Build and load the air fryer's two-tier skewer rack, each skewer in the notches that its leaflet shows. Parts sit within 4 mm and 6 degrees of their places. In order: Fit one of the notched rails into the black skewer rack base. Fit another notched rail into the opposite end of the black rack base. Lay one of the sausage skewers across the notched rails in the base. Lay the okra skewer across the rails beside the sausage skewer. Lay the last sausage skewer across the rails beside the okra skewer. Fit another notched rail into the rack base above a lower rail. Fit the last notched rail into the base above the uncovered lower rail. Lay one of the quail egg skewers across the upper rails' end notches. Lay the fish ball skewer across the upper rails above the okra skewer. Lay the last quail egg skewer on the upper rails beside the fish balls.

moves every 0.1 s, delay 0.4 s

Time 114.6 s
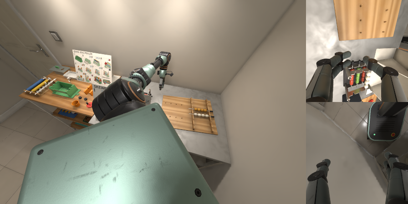C552 R568671187502599488453512587126t500425646i512574647m488574647e498621156 L522651406493594467480466408028t500523646i512478647m488478647e485592357 E566552

L551499482508498498500
L549499480508499499500
L550499477508499499500
L548499473508499498500
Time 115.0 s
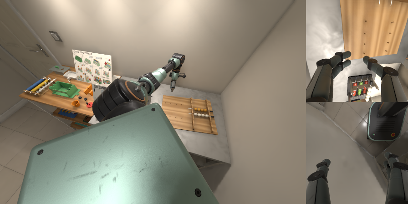C552 R568671187502599488453512587126t500425646i512574647m488574647e497621156 L545652401496598478481478404028t500523646i512478647m488478647e497596352 E566552

L545499470508499498500
L542500465508499498500
L540500462508499498500
L539503461507499499500
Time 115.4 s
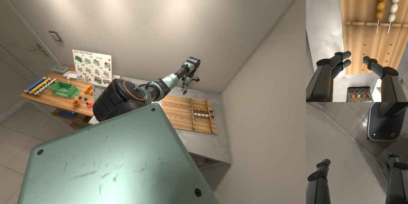C552 R568671187502599488453512587126t500425646i512574647m488574647e497621156 L567652392498599490482490402028t500523646i512478647m488478647e509600344 E566552

L537506462506499499500
L531514467506499499500
L524521473505499499500
L512520485
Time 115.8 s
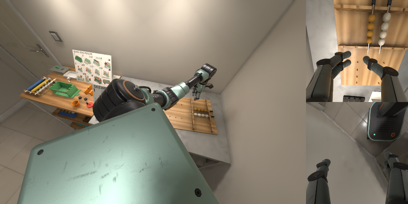C552 R568671187502599488453512587126t500425646i512574647m488574647e497621156 L586653377500600502484502401028t500523646i512478647m488478647e520605332 E566552

L504515495501500499500
L499508499
hold
hold
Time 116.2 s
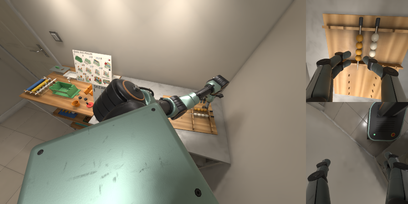C552 R568671187502599488453511587126t500425646i512574647m488574647e497621156 L596661366501600508485508401028t500523646i512478647m488478647e526607323 E566552

hold
hold
hold
L499499501
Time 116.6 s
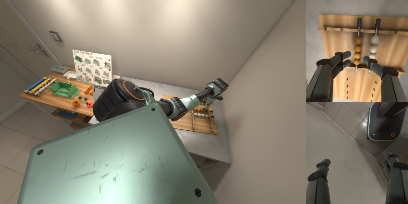C552 R568671187502599488453512587126t500425646i512574647m488574647e497621156 L597663366501600509485509401028t500523646i512478647m488478647e526607322 E566552

hold
L499499500
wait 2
L499507501
L499516502
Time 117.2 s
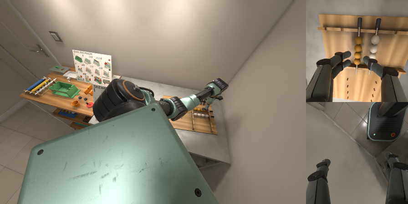C552 R568671187502599488453512587126t500425646i512574647m488574647e497621156 L597663366501600509485509401028t500523646i512478647m488478647e526607322 E566552

L499520502
L499520501t500495500i500505500m500504500
L499518500t500494500m500505500
L499513500i500505500
L499507499t500494500i500506500m500505500
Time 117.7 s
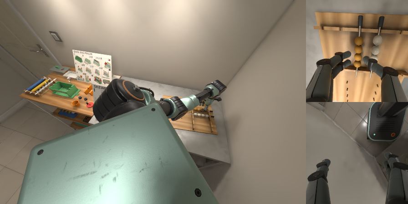C552 R568671187502599488453512587126t500425646i512574647m488574647e497621156 L596669367501600508485509401028t500523646i512478647m488478647e527606322 E566552

Lt500499500i500506500m500505500
Li500501500m500502500
Lt500495498i500504498m500503499
Lt500489496i500506497m500505498
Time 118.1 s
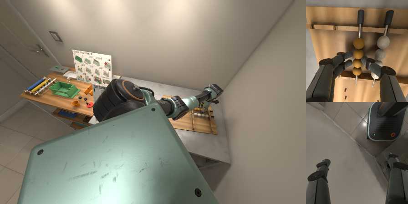C552 R568671187502599488453512587126t500425646i512574647m488574647e497621156 L596676367501600509485509401018t500518646i512483647m488482647e528606322 E566552

Lt500487495i500508497m500507497
L499497500i500508497
L499490500i500509497m500508497
L499480500
L499469500
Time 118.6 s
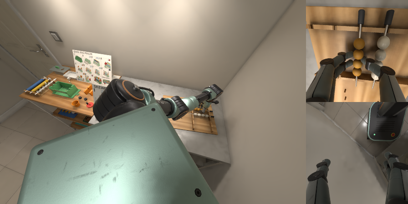C552 R568671187502599488453512587126t500425646i512574647m488574647e497621156 L596676367501600509485509401016t500517645i512484647m488484647e528606322 E566552

L498459501
L491456508499501501500
L483459518497501501500
L474470529495501501500
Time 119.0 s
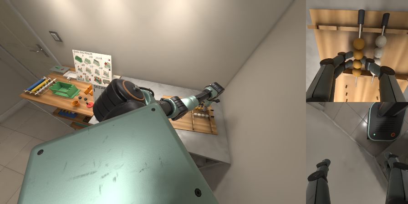C552 R568671187502599488453512587126t500425646i512574647m488574647e497621156 L596668367502600509485509402016t500516645i512484647m488484646e526607322 E566552

L467483537494501501500
L463494538494501501500
L462499537494501502500
L459500535494501502500
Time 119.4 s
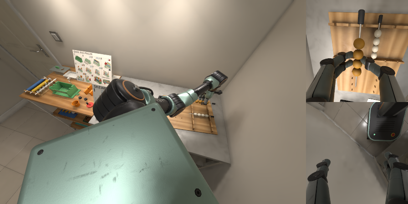C552 R568671187502599488453511587126t500425646i512574647m488574647e497621156 L590652375501600505484505401015t500516645i512484647m488484646e523605330 E566552

L457499532494501501500
L454500528494501501500
L453500525493501502500
L450500522493502502500
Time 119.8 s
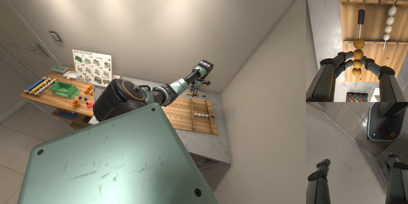C552 R568671187502599488453512587126t500425646i512574647m488574647e497621156 L571651393498600494482494402015t500516645i512484647m488484646e514600342 E566552

L449499519494502501500
L449500516494501501500
L449499513493501502500
L447499511493501502500
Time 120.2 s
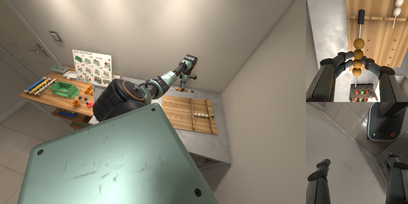C552 R568671187502599488453512587126t500425646i512574647m488574647e497621156 L552651403496599485480485403015t500516645i512484647m488484646e502596351 E566552

L447500508493501502500
L447500504493502502500
L446499500494502502500
L446499496494501502500
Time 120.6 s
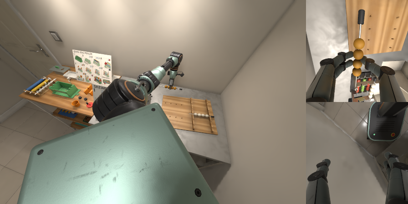C552 R568671187502599488453512587126t500425646i512574647m488574647e497621156 L530651409494597475479475406015t500516645i512484647m488484646e490592356 E566552

L447500493494501501500
L446500490494501501500
L448499487494501501500
L453499486494501501500
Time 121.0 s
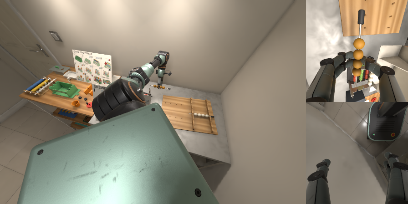C552 R568671187502599488453512587126t500425646i512574647m488574647e498621155 L507652409491594466478465409015t500516645i512484647m488484646e476589359 E566552

L458499486495501501500
L470499489496501501500
L482498493
L492498496
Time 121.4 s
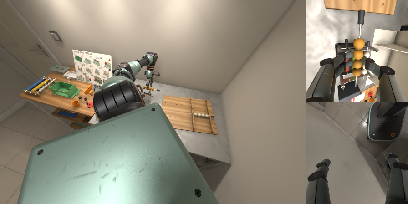C552 R568671187502599488453512587126t500425646i512574647m488574647e498621155 L482653404488590457477456413015t500516645i512484647m488484646e458582359 E566552

hold
L500499499
hold
hold
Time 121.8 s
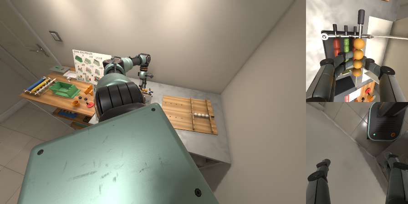C552 R568671187502599488453512587126t500425646i512574647m488574647e498621155 L475652401487588455476453415015t500516645i512484647m488484646e451576359 E566552

hold
hold
L500498498
L500498497
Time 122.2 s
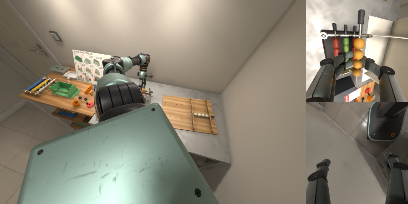C552 R568671187502599488453512587126t500425646i512574647m488574647e498621156 L475653402487588455477453415015t500516645i512484647m488484646e451576359 E566552

hold
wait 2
L495506500500499500500
L491514502
L491523502500498500500
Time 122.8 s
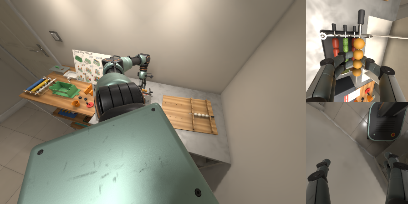C552 R568671187502599488453512587126t500425646i512574647m488574647e498621156 L475652401487588455477453415015t500516645i512484647m488484646e451575359 E566552

L492529501
L496525500
L499516499
L500507498
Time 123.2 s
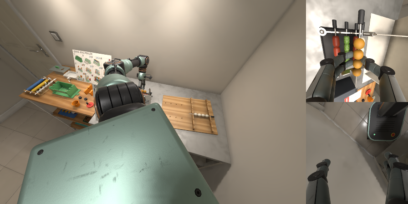C552 R568671187502599488453512587126t500425646i512574647m488574647e498621156 L472658402488588454478453414015t500516645i512484647m488484646e454581358 E566552

L500501498
hold
hold
Lt500492498i500507498m500507498
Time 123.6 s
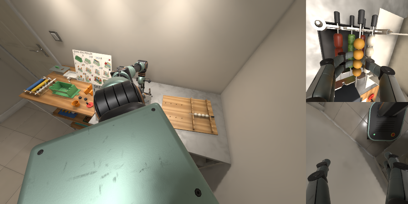C552 R568671187502599488453512587126t500425646i512574647m488574647e498621155 L471667402488588454479453415015t500516645i512484647m488484646e459588356 E566552

Lt500497499i500502499m500502499
Lt500501500i500499500m500499500
Lt500502500i500498500m500498500
Lt500503500i500497500m500497500
hold
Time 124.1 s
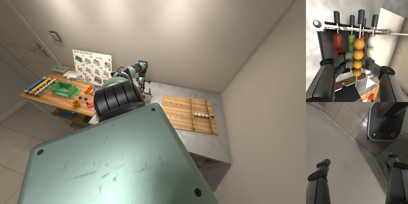C552 R568671187502599488453512587126t500425646i512574647m488574647e498621156 L471667402488588454479453414016t500517646i512484647m488484646e459588357 E566552

hold
hold
hold
hold
L500497499
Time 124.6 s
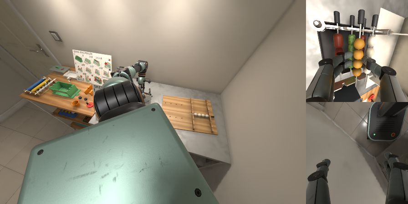C552 R568671187502599488453512587126t500425646i512574647m488574647e498621156 L471667402488588454479453414023t500520646i512481647m488480647e459588357 E566552

L501491502
L501482506
L503470505500500499500
L508462502t500502500i500498500m500498500
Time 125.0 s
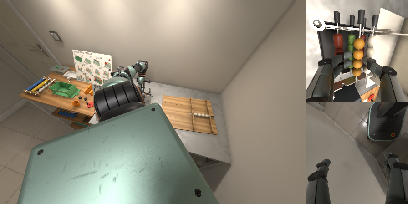C552 R568671187502599488453512587126t500425646i512574647m488574647e498621156 L471667402488588454479453414023t500520646i512481647m488480647e459588357 E566552

L523469498502500499500
L540482497503499498500
L550492497504498497500
L553496498504497496500
